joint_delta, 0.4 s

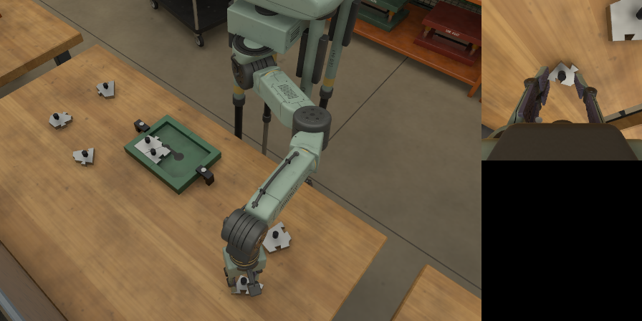R joints -62 102 86 61 -99 -100 130, 774 332 55, 0 0 -100, -77 64 0, 45. Torso joints 618. Base. Camera 1048 508 963, -49 -34 -80, -56 83 0

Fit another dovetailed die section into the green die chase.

R493487507516506514493457 B500500500
